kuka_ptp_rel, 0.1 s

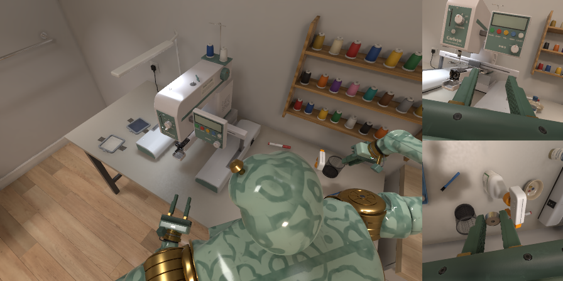R joints 69 117 -79 115 127 -65 36, 297 -530 270, 33 19 -92, 39 87 32, 22. L joints 3 61 -60 124 -94 -59 -25, 357 179 232, 83 -48 27, -51 -86 2, 43. Torso joints 383. Base. Camera -61 180 1014, 65 -19 -74, -29 -96 -1

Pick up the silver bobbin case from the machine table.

R: PTP_REL {A1 -0.19, A2 -1.68, A3 1.20, A4 2.53, A5 -0.11, A6 0.22, A7 1.74}
R: GRIP(19.1)
L: PTP_REL {A1 0.00, A2 0.07, A3 0.04, A4 0.15, A5 0.08, A6 0.03, A7 -0.11}
